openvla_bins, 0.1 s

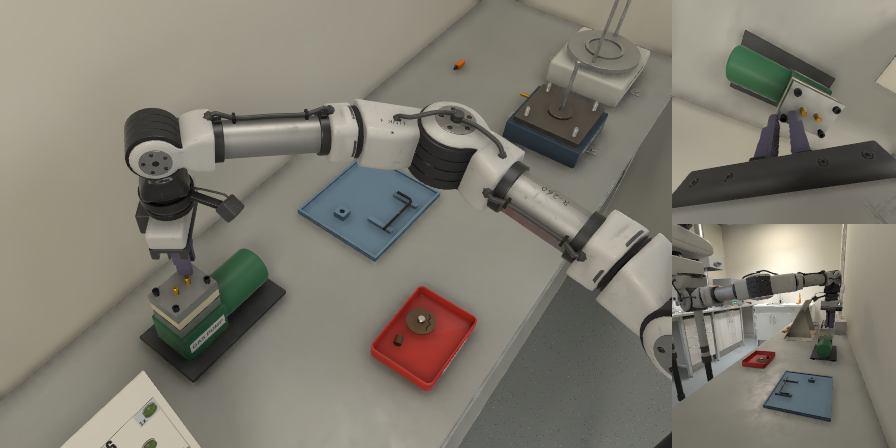R -216 53 903, -1 66 75, 1 75 -66, 15. Base. Camera 866, 3 -66 -75

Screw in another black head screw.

128 128 128 128 128 128 0 128 128 128
